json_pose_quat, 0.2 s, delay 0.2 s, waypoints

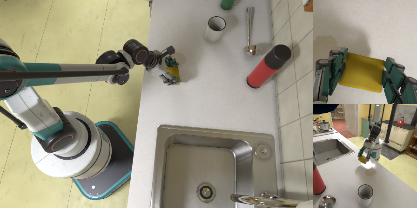R 555 -77 964, 50 -32 -81, -55 -83 -1, 71. Camera 207 -381 1897, 20 25 -95, 77 -64 0
{"arm": {"position": [0.555, -0.077, 0.964], "rotation": [0.084, 0.909, -0.276, 0.299], "gripper": 0.071}}

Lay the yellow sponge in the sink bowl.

{"arm": {"position": [0.501, -0.217, 0.964], "rotation": [0.116, 0.870, -0.396, 0.271]}}
